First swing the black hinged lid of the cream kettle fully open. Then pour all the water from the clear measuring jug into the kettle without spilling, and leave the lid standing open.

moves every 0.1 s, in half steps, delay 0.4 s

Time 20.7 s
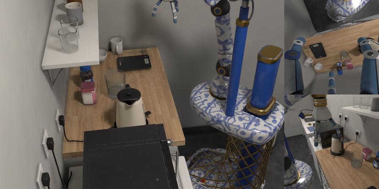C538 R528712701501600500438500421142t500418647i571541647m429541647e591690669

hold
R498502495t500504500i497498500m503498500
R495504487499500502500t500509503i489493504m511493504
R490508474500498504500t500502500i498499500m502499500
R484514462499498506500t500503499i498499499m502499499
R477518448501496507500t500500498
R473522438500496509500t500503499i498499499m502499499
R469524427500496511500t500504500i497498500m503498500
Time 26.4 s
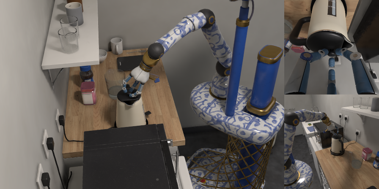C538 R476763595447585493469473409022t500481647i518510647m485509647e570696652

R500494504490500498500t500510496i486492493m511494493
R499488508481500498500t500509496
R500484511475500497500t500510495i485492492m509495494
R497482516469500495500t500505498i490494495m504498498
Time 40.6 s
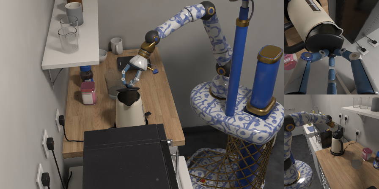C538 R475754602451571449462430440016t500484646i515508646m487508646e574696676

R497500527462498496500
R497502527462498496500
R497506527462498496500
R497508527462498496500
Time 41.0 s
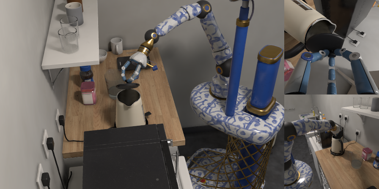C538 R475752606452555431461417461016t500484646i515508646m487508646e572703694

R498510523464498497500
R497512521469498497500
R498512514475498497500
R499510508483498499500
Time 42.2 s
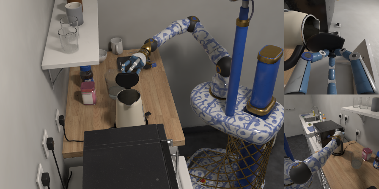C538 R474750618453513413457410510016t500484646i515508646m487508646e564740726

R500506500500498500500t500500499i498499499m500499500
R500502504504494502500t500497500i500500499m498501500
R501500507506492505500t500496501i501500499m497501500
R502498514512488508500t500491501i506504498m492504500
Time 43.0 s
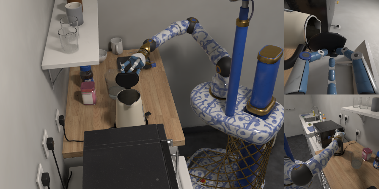C538 R474751619457512411458409508026t500479646i520511647m483510646e563743727

R506494527526474516500t500497500i502501500m497502500
R506494525526474516500t500493500i506504500m493504500
R506494525526474516500t500497500i503501500m497502500
R505496524526474516500t500492500i507504500m493504500
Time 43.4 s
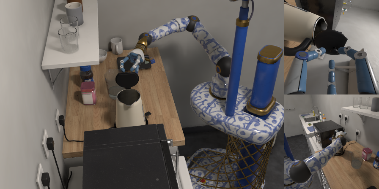C538 R475751624469523408468406488039t500472646i525514646m477513646e564739726

R502498525526474516500t500497500i502501500m497502500
R502498525526474516500t500493500i506504500m494504500
R502496525526474516500t500497500i503502500m497502500
R501498527526474516500t500493500i507504500m493504500
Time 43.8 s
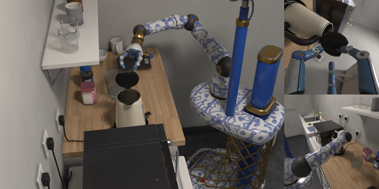C538 R477750630482537409483408466052t500466646i530517646m471517646e562735722

R499500526526474516500t500498500i503502500m497501500
R495500526526474516500t500493500i506504500m494503500
R493502525526474516500t500497500i502501500m498501500
R492504527528474517500t500493500i506504500m494504500
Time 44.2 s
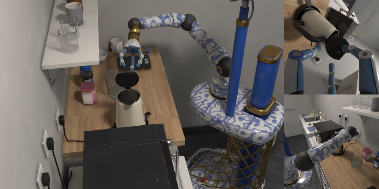C538 R478750635492550414500413450064t500460646i534520646m466520646e558732717

R489506528528474517500t500498500i502501500m498502500
R487508529526474516500t500493500i507504500m494504500
R484510530526474516500t500498500i502501500m498501500
R482512531527474519500t500493500i506503500m493503500
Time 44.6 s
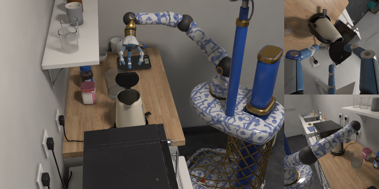C538 R477751641502566425522427436076t500453646i540523646m460523646e552730711

R477514531527474519500t500498500i502501500m498501500
R475518531526474516500t500493500i506504500m494504500
R473520532528474517500t500498500i502501500m498501500
R470522533528474517500t500493500i506504500m494504500
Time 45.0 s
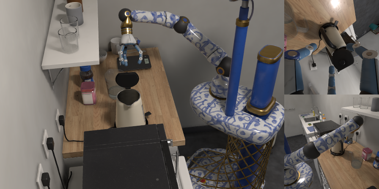C538 R474753648506579439543443430087t500448647i545526646m456526647e547729703

R467524534527476519500t500499500i502501500m498501500
R466530533527476519500t500494500i506503500m494503500
R464532532528474517500t500499500i501500500m499501500
R465534530528474517500t500494500i505503500m495503500
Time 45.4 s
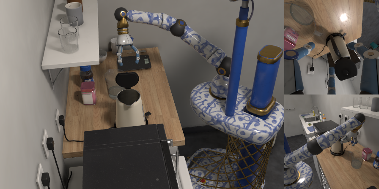C538 R469757655505589454560460431098t500443647i549528646m451528647e542729695

R464538527526474516500t500499500i501501500m499501500
R468542527525476518500t500494500i506503500m495503500
R470542522525476518500t500499500i501501500m499500500
R478538514524478515500t500494500i506503500m494503500
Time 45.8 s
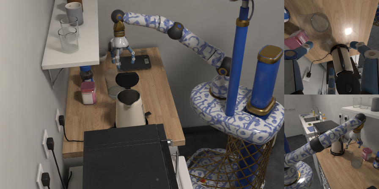C538 R461764663500597474578483439107t500438647i553531646m447531647e538730688

R486532507518482513500t500499500i501501500m498501500
R494524504513488510500t500494500i506503500m494503500
R498516504508492506500t500491500i508505500m492505500e508500517
Ri507504500
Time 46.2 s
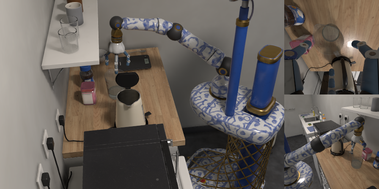C538 R455773668492599491588503453116t500434647i557533647m443533647e537731688

R498502499
hold
hold
R498508499500498500500t500499500i502501500m499500500
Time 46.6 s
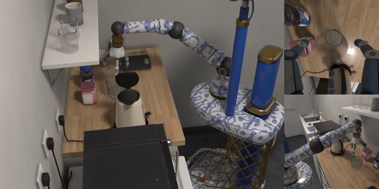C538 R453777670487599499592512462134t500425647i565537647m435537647e539730691

R497518501502496501500t500496500i504502500m496502500
R496532500i504502500
R496542500500498500500
R493542501
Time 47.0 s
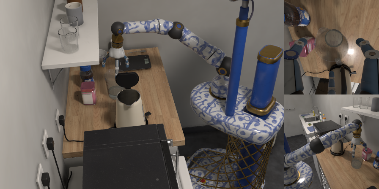C538 R453778669487599499592512462139t500422647i567539647m433539647e538731691

R495534502t500503500i497498500m503498500
R497526501t500505500i495498500m505497500
R498520499t500505500i496498500
R498514499t500504500i496498500m503498500
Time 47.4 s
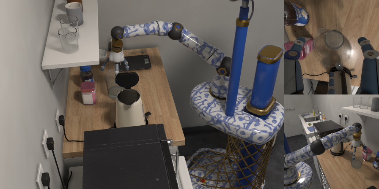C538 R452785669487599499592512464142t500418647i571541646m429541647e538733692

R498510499t500503500i496498500m503498500
R500508500t500503500i496498500m503498500
R500506500i496498500m503498500
R499504502t500503500i496498500m503498500
